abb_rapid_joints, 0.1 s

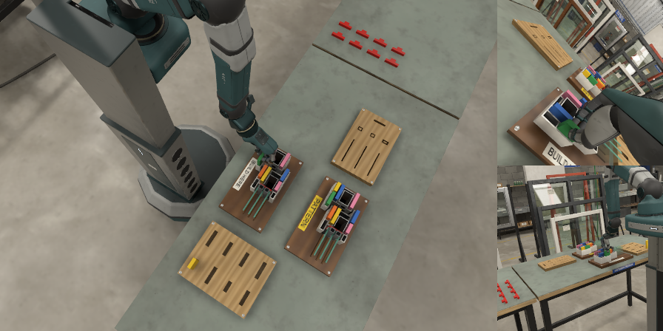R joints 97 53 129 -40 -8, 18 -427 954, -8 0 -100, -1 -100 0, 6, tips 16 35 124, 22 55 125, 4 56 125. Torso joints 862. Base. Camera -350 -583 1960, 29 16 -94, 53 -85 2
MoveAbsJ [97.0,53.2,129.3,-39.8,-7.8], vmax, fine, tool0;
g_MoveTo 6.1;
Set_thumb [15.6,34.7,124.3];
Set_index [21.8,55.3,125.4];
Set_middle [4.1,56.3,125.3];
Set_torso [861.5];
Set_base [0.0,0.0,0.0];

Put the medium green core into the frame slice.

MoveAbsJ [97.1,53.2,129.3,-39.9,-7.9], vmax, fine, tool0;
g_MoveTo 6.0;
Set_thumb [15.6,33.1,124.3];
Set_index [21.7,55.9,125.5];
Set_middle [4.1,56.9,125.3];
Set_base [0.3,0.0,0.0];
